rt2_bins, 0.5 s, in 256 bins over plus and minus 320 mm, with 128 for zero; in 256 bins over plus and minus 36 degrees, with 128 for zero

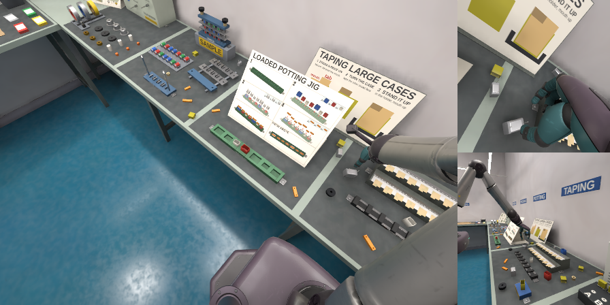R 577 87 99, -1 0 -100, 99 -12 -1, 26, tips 15 19 124, 15 75 125, 7 44 74, -10 40 66, -22 40 59. Base. Head 43 59. Camera -8 201 739, 38 35 -86, 68 -73 0

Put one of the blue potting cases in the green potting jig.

0 167 90 128 128 128 121 188 128 128 128 128 128 128 128 128 128 128 128 128 128 128 128 128 128 128 128 128
